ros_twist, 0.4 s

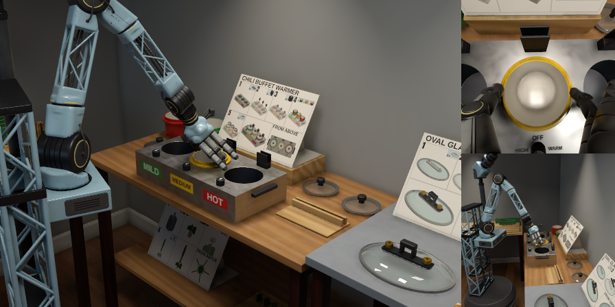R 614 81 139, 46 11 -88, 24 -97 0, 129, tips 0 -80 177, 30 126 156, 0 73 178, -30 126 156. Base. Camera -287 -1910 1066, 41 82 -39, 90 -44 0

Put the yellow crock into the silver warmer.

twist: {linear: {x: 0.001, y: 0.001, z: -0.008}, angular: {x: 0.00, y: 0.00, z: 0.00}}
gripper: {position: 0.115}
thumb: {thumb_x: 0.000, thumb_y: -0.026, thumb_z: 0.001}
index: {index_x: 0.000, index_y: 0.000, index_z: 0.000}
middle: {middle_x: 0.000, middle_y: 0.039, middle_z: 0.012}
ring: {ring_x: 0.000, ring_y: 0.000, ring_z: 0.000}
cmd_vel: {linear: {x: 0.000, y: 0.000}, angular: {z: 0.000}}
